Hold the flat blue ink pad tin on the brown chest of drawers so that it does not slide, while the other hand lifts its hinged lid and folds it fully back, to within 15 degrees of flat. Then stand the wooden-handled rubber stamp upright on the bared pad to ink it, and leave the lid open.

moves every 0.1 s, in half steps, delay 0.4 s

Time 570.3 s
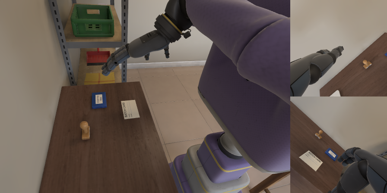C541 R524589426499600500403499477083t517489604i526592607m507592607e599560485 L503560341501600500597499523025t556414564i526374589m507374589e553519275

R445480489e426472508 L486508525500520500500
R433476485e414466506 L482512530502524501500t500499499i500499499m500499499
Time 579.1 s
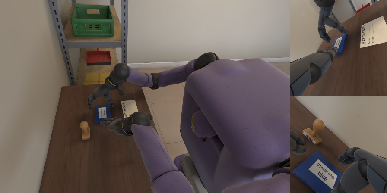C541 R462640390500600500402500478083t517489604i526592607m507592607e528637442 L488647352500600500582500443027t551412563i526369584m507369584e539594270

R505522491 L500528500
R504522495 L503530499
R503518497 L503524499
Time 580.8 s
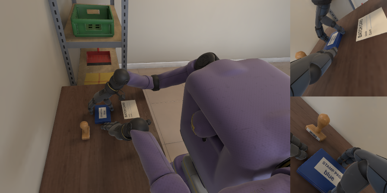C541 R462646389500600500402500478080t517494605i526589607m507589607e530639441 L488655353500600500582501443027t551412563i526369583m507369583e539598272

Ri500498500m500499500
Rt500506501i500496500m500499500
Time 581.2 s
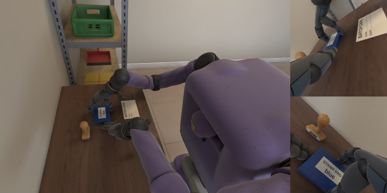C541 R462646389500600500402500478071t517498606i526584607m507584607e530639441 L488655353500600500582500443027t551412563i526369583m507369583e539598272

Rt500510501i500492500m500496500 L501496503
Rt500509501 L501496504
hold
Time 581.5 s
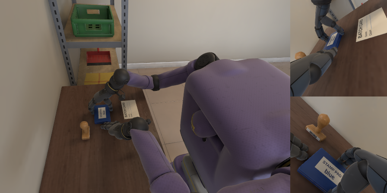C541 R462646389500600500402500478069t517499606i526583607m507583607e530639441 L488655353500600500582500443027t551412563i526369583m507369583e539598272

L503498503
R503496499 L503498503
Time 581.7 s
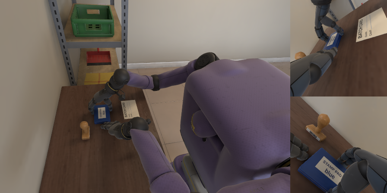C541 R462646389500600500402500478068t517500606i526583607m507583607e530639441 L488654354500600500582500443027t551412563i526369583m507369583e539598272

L503498499
hold
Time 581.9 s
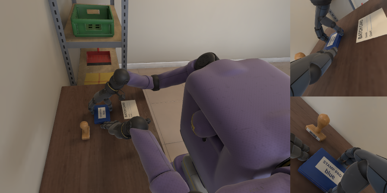C541 R462646389500600500402500478068t517500606i526583607m507583607e530639441 L487654354500600500582500443027t551412563i526369584m507369584e538598273

hold
Li500501500
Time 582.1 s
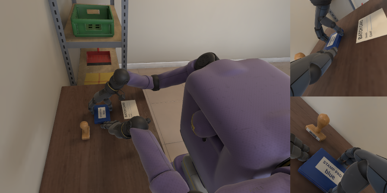C541 R462646389500600500402500478068t516500606i526583607m507583607e530639441 L488654354500600500582500443027t551412563i526369584m507369584e538598273

hold
Li500500499m500501501
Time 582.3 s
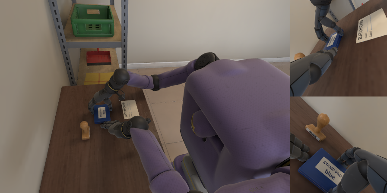C541 R462646389500600500402500478068t516500606i526583607m507583607e530639441 L487654354500600500582501443027t551412563i526369584m507369584e538598273

Li500501501
Li500502501
hold
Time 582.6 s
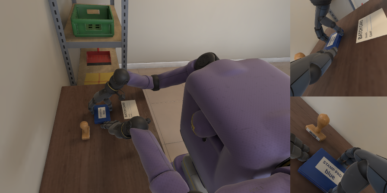C541 R462646389500600500402500478068t516500606i526583607m507583607e530639441 L487654354500600500582501443027t551412563i526369584m507370584e538598273

Li500501501
Li500499500
hold
Rt502509500
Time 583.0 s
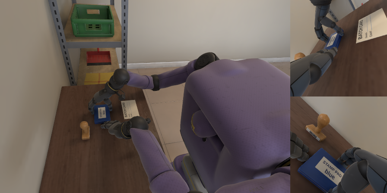C541 R462646389500600500402500478068t516500606i526583607m507583607e530639441 L487654354500600500582500443025t551412563i526371585m507371585e538598273

hold
R501494498502500492500 Li500499499
R498492499504500482500
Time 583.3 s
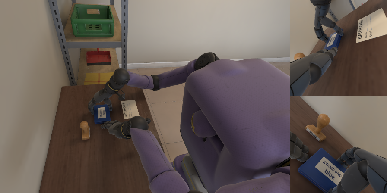C541 R462646389500600500402500478068t516500606i526583607m507583607e530639441 L488654354500600500582500443026t551412563i526370585m507370585e538598273

R496488499507500473500
R494486498508502467500 Li500499498
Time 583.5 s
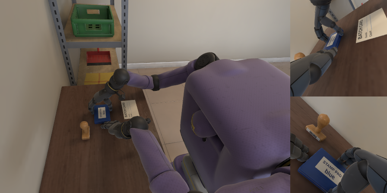C541 R462646389500600500402500478068t517499606i526583607m507583607e530639441 L487654354500600500582500443026t551412563i526370585m507370585e538598273

R492486498510502463500 Li500500499
R493486496510500463500t499508501i500494500e457452463 Li500499499
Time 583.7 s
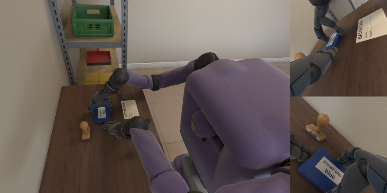C541 R462645389507600501403507478068t518499605i526583607m507583607e528638439 L487654354500600500582500443026t551412563i526370585m507370585e538598273

R492488498508500463500m500497500e458440474 L503492499i500501500
R492490500507500464500e462436480 L503486497i500501500
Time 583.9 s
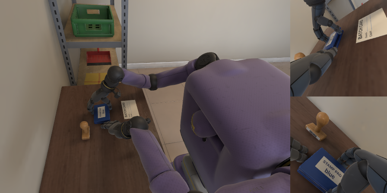C541 R462644389519598504404519479068t518500605i526583607m507583607e524634436 L487654354500600500582500443026t551412563i526370585m507370585e538598273

R496492501505500477500t500509501i500493500e476454484 L504484501i500501500
Rt500510501 L502484507i500499500
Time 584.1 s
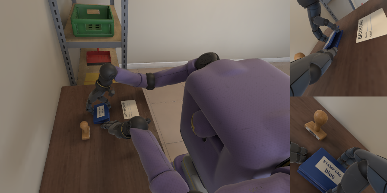C541 R461643388533594507408533479068t518499605i526583607m507583607e519629432 L487654354500600500582500443026t551412563i526370584m507370584e538598273

L500488513
L499494516
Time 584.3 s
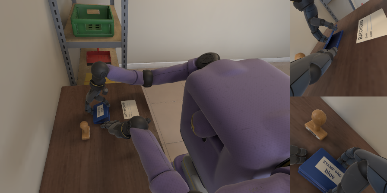C541 R460642388545589510414546480068t517499606i526582606m507582606e515622430 L487653354500600500582500443025t551412563i526371585m507371585e538598272

L500496513
hold
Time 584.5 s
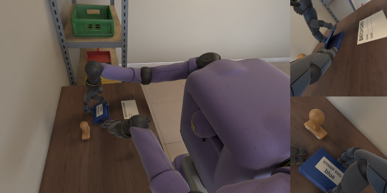C541 R460642388549587511416550480068t517499606i526582606m507582606e514620429 L488652354500600500582500443025t551412563i526371585m507371585e538597273

hold
L503498499
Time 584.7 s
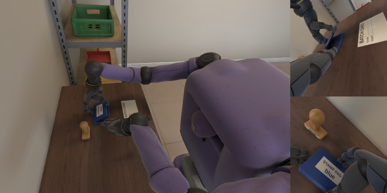C541 R460642388548587511415550480068t517499606i526582606m507582606e514620429 L487651356500600500582500443026t551412563i526370585m507370585e538597275

L503504499
L503510499
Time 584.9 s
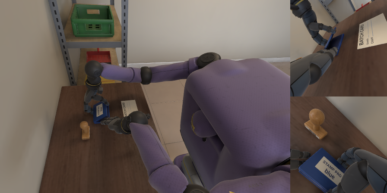C541 R460642388548587511415550480068t517499606i526582606m507582606e514620429 L487651357500600500582500443026t551412563i526370585m507370585e538597275

L503510499
L504510499
hold
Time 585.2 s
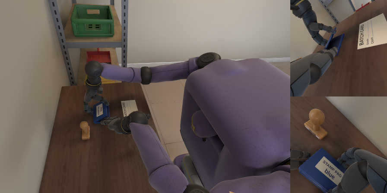C541 R460642388548587511415550480068t517499606i526582606m507582606e514620429 L487651357500600500582500443026t551412563i526370585m507370585e538597275

hold
Li500501501
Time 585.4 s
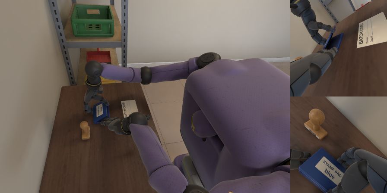C541 R460642388548587511415549480068t517499606i526582606m507582606e514620429 L487653357499600501582501443026t551412563i526370584m507370584e538598275

Li500501501
Rt499508501i500494501 Li500502501
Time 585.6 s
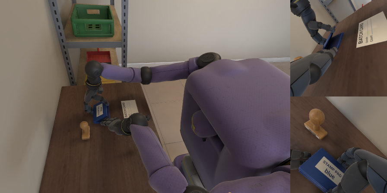C541 R460642388548587511415549480068t517499606i526582606m507583606e514620429 L487653357499600501582502443027t551412563i526369583m507369583e538598275

R504500499500500506500t500503500i500498500m500499500e503502511 L504504499
R508502500497500516500t500499500i500501500m500501500e509504530
R510496501494500525500t500497500i500503500m500503500e518512541 Li500502502
R512488502492500533500t500501500i500501500m500501500
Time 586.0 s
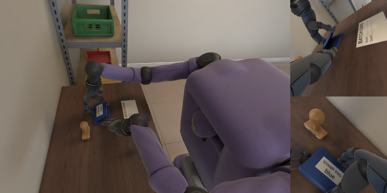C541 R460642388548587511415549480068t517499606i526582606m507582606e514620429 L487653357498600501582502443027t551412563i526369583m507369583e538598275

R515486500492500537500t500499500i500502500m500502500 L505504497
R518490502492500539500t500501500i500497500m500497500
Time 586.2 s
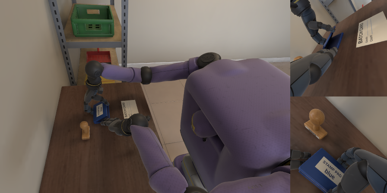C541 R460642388545589510414546480069t517498606i526582606m507582606e515621433 L487654357498600501582502443027t551412563i526369583m507369583e538598275

R520496502492500537500t500504500i500496500m500498500 L503504497i500502503
R520500504490500537500t500503500i500497500m500497500
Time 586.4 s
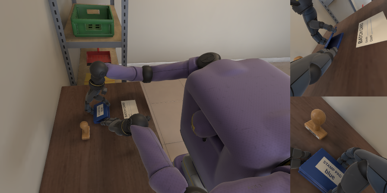C541 R461642388535593508409536479072t517497606i526584606m507584606e518623438 L487654357498600501582502443027t551412563i526369583m507369583e538598275

R518502502490498537500t500502500i500498500 Li500503504
R518502502493498536500t500506500i500495500m500497500 Li500504505
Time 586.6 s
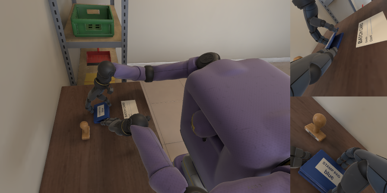C541 R462641388521598505405522479072t517497606i526585606m507585606e522626443 L487654357498600501582502443027t551412563i526369582m507369582e538598275

R516500501492500537500t500505500i500495500m500495500 L503506499
R515498500490500537500t500505500i500495500m500495500 Li500504505
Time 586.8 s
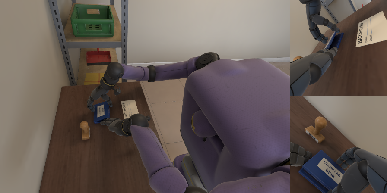C541 R463641389507600502403508479067t517500606i526582606m507582606e526629448 L487654357498600501582502443027t551412563i526369582m507369582e538598275

R513496500491500535500t499504500i500495500m500495500 L505504497i500505505
R510494501492500537500t499504500i500495500m500495500 Li500505506
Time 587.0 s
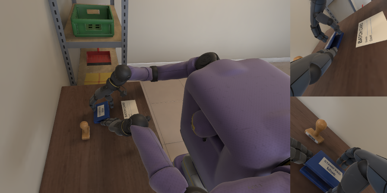C541 R465641389493600499403493478065t517501606i526581606m507581606e531631452 L487654357498600501582502443027t551412563i526369583m507369583e538598275

R508494500492498537500t500504500i500495500m500495500
R504494499492498537500t500504500i500495500m500495500 Li500505506
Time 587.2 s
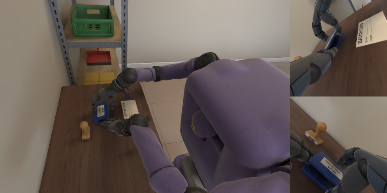C541 R466641389479598496405479479058t517505606i526578606m507578606e536634456 L487654357498600502582503443027t551412563i526369583m507369583e538599275

R497486497495500523500t500504500i500495500m500495500 Li500506506
R489476494498500506500t500501500i500499500m500499500 L503506497i500506507
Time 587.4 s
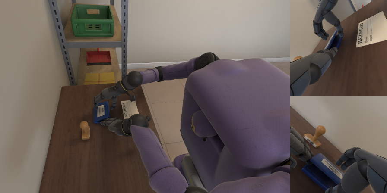C541 R466641389470595493407469479054t517506606i526576606m507576606e538635458 L487654357498600502582503443027t551412563i526369583m507369583e538598275

R483470495502502492500t500504500i500497500m500498500
R480474496505502483500t500507499i500495499m500498499
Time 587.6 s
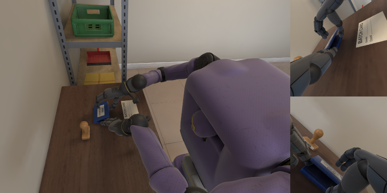C541 R467640390454588490414453480048t517509606i526572606m507572606e545638461 L487654357498600502582503443027t551412563i526369583m507369583e538598275

R477476495505500477500t500509499i500493499m500496500 L505504497i500506507
R475478494507500473500t500507499i500494499m500497500
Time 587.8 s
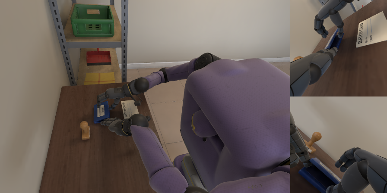C541 R466638389448584488418446481043t517511606i526569606m507569606e544638460 L487654357498600502582503443027t551412563i526369583m507369583e538598275

R473480493507500471500t500507499i500494499m500497500e445468468 L505506497
R469484492505500470500t500502501i500496501m500496501e446466464 Li500506507
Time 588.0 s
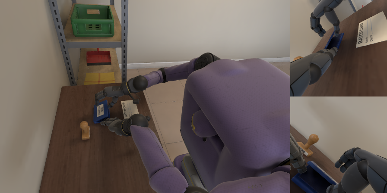C541 R464636389451587490415450481040t517512606i526568606m507568606e540636458 L487654357498600502582503443027t551412563i526369584m507369584e538598275

R464486493506500468500i500496501m500496501 L505504497i500507507
R465490491508500469500t500500501i500499500m500500501
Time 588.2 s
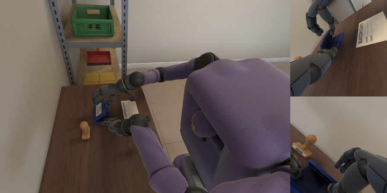C541 R461634389460591491411459480032t517518605i526565606m507565606e534634455 L487654357498600502582503443026t551412563i526370584m507370584e538598275

R463496490507500471500i500498500m500498500 Li500507507
R461504490507500473500t500503499i500497499 Li500507507
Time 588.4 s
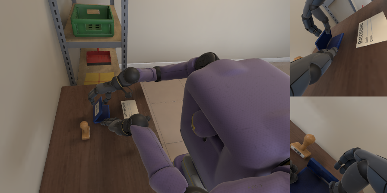C541 R458632388470595494407470479026t517521605i526563606m507563606e529630452 L487654357498600502582503443027t551412563i526369584m507370584e538599275

R463512492506502475500t500502500i500498500m500498500
R466520494506502475500t499500500
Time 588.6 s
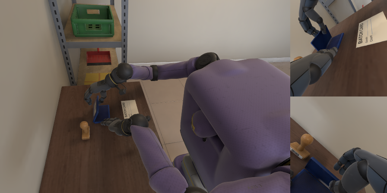C541 R454631387482598496404482479024t517521606i526560607m507560607e524626447 L487653357498600502582503443026t551412563i526370584m507370584e538598275

R477526495505500483500t500499500
R487528496t500498500i500501500m500501500 Li500507508
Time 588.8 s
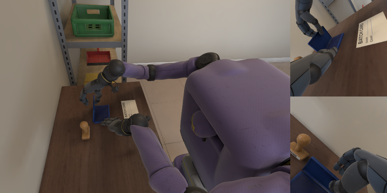C541 R451631386491600498403491478024t517521606i526560607m507560607e521625444 L487653357498600502582503443026t551412563i526370584m507370584e538598275

R492526498
R492524498t500498500i500502500m500502500
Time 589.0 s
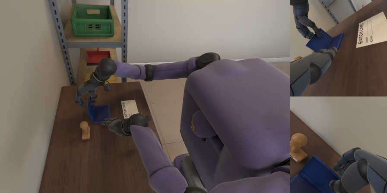C541 R446634385503600500402503478020t517523605i526559606m507559606e516621436 L487653357498600502582503443026t551412563i526370584m507370584e538598275

R493520496
R493520496t500497500i500503500m500503500
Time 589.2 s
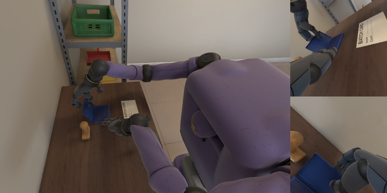C541 R444637385509600502403509478021t517522605i526559607m507559607e516621434 L487653357498600502582503443026t551412563i526370584m507370584e538598275

R494516498t500497500i500503500m500503500
R494510498t500496500i500503500m500503500
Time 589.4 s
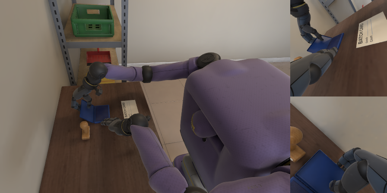C541 R443640385509600502403509478023t517521605i526559607m507559607e516622433 L487653357498600502582503443026t551412563i526370584m507370584e538598275

R494506498499500502500t501493500i500506500m500506500
R496498499499500504500t501495500i500504499
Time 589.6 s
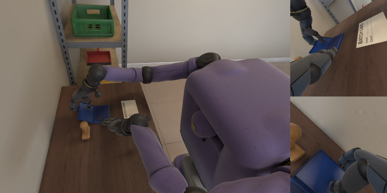C541 R442643384509600502403509478025t516520605i526561607m507561607e516622433 L487653357498600502582503443026t551412563i526370584m507370584e538598275

R502478501498500506500t501492500i500507500m500507500
R506456500499500510500t500497500i500503500m500503500
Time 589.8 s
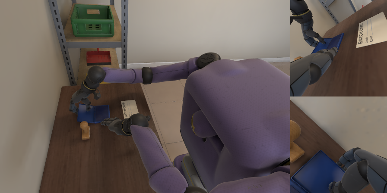C541 R441644384509600502403509478031t516517605i526564607m507564607e516622432 L487653357498600502582503443026t551412563i526370584m507370584e538598275

R512446502499500510500t500496500i500504500m500504500
R518446504497500510500
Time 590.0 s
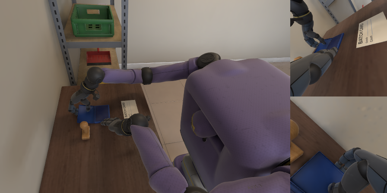C541 R440645384508600502403508478037t517514606i526567607m507567607e516623432 L487653357498600502582503443026t551412563i526370584m507370584e538598275

R516460503498500506500
hold
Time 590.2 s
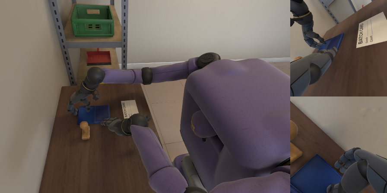C541 R440642384506600501403506478045t517510606i526570607m507570607e516622433 L487653357498600502582503443026t551412563i526370584m507370584e538598275

hold
hold
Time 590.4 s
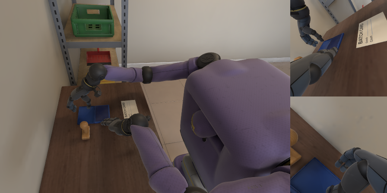C541 R441636384502600501402502478048t517509606i526572607m507572607e516621435 L487653357498600502582503443026t551412563i526370584m507370584e538598275

hold
hold
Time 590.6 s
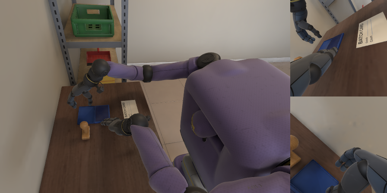C541 R443633384500600500402500478050t517508606i526573607m507573607e516621435 L487653357498600502582503443026t551412563i526370585m507370585e538598275

R503496497
R501496496
